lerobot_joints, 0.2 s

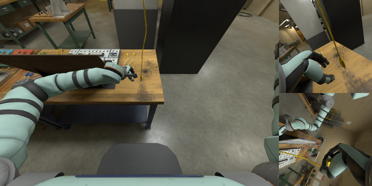R joints 98 52 -29 83 139 -85 -58, 505 -59 587, 72 51 -47, -58 82 0, 0, tips 15 33 90, 17 41 91, 6 38 52. L joints 68 46 -63 114 55 -83 119, 526 40 168, 17 -35 -92, -99 -7 -16, 31, tips 13 -17 104, 20 -61 105, 5 -62 106. Torso joints 271. Base. Head 0 49. Camera 122 -1 568, 58 0 -81, 0 -100 0
{"right_j1.pos": 97.8, "right_j2.pos": 52.4, "right_j3.pos": -28.8, "right_j4.pos": 83.0, "right_j5.pos": 139.1, "right_j6.pos": -85.5, "right_j7.pos": -58.1, "right_grip.pos": 0, "right_thumb_x.pos": 14.6, "right_thumb_y.pos": 33.1, "right_thumb_z.pos": 90.1, "right_index_x.pos": 16.8, "right_index_y.pos": 41.1, "right_index_z.pos": 91.0, "right_middle_x.pos": 5.5, "right_middle_y.pos": 37.7, "right_middle_z.pos": 52.5, "left_j1.pos": 68.0, "left_j2.pos": 46.2, "left_j3.pos": -63.2, "left_j4.pos": 114.1, "left_j5.pos": 54.6, "left_j6.pos": -83.4, "left_j7.pos": 118.8, "left_grip.pos": 39, "left_thumb_x.pos": 12.7, "left_thumb_y.pos": -17.4, "left_thumb_z.pos": 104.5, "left_index_x.pos": 20.1, "left_index_y.pos": -61.2, "left_index_z.pos": 105.4, "left_middle_x.pos": 5.4, "left_middle_y.pos": -61.8, "left_middle_z.pos": 105.6, "t1.pos": 270.6, "forward.pos": 0.0, "left.pos": 0.0, "turn_left.pos": 0.0, "pan.pos": 0.0, "tilt.pos": 48.8}

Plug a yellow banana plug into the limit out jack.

{"right_j1.pos": 97.8, "right_j2.pos": 52.5, "right_j3.pos": -28.8, "right_j4.pos": 83.2, "right_j5.pos": 139.1, "right_j6.pos": -85.4, "right_j7.pos": -58.1, "right_grip.pos": 0, "right_thumb_x.pos": 16.1, "right_thumb_y.pos": 40.0, "right_thumb_z.pos": 86.9, "right_index_x.pos": 17.7, "right_index_y.pos": 35.7, "right_index_z.pos": 87.6, "right_middle_x.pos": 5.5, "right_middle_y.pos": 37.6, "right_middle_z.pos": 52.8, "left_j1.pos": 68.6, "left_j2.pos": 40.9, "left_j3.pos": -64.1, "left_j4.pos": 108.8, "left_j5.pos": 52.1, "left_j6.pos": -82.8, "left_j7.pos": 118.5, "left_grip.pos": 34, "left_thumb_x.pos": 12.7, "left_thumb_y.pos": -18.4, "left_thumb_z.pos": 104.5, "left_index_x.pos": 20.1, "left_index_y.pos": -60.2, "left_index_z.pos": 105.4, "left_middle_x.pos": 5.4, "left_middle_y.pos": -60.0, "left_middle_z.pos": 105.0, "t1.pos": 270.7, "forward.pos": -0.2, "left.pos": 0.0, "turn_left.pos": 0.0, "pan.pos": 0.1, "tilt.pos": 48.7}
